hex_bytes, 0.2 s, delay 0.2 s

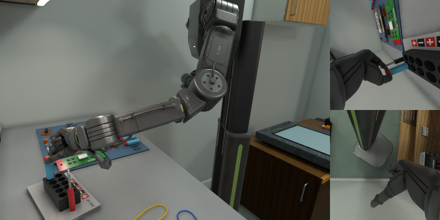R 147 421 1275, 2 80 60, -6 60 -80, 81, tips 13 -10 103, 18 89 104, 3 90 105, -11 90 102, -24 88 86. L -296 315 526, -82 53 -22, 25 -2 -97, 7, tips 13 -25 104, 13 -52 105, 6 -37 55, -9 -35 49, -18 -34 45. Base. Camera 1285, 1 31 95, 100 -3 0

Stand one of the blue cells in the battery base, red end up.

8008008008008008000008008008008008008008008008008008008008008008008177FF80D800800800FFF800800800800800800800800800800800800800800800800800800
